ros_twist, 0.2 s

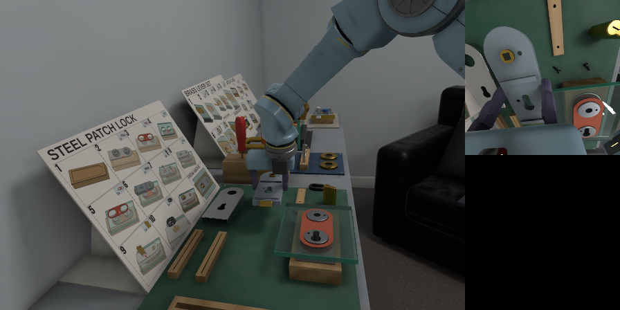R 650 -136 73, 11 -18 -98, -85 -52 0, 60. Base. Camera 231 416 403, 68 -65 -34, -71 -70 -8

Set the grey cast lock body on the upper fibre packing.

twist: {linear: {x: -0.147, y: 0.108, z: 0.137}, angular: {x: 0.00, y: 0.00, z: -0.02}}
gripper: {position: 0.050}
cmd_vel: {linear: {x: 0.000, y: 0.000}, angular: {z: 0.00}}
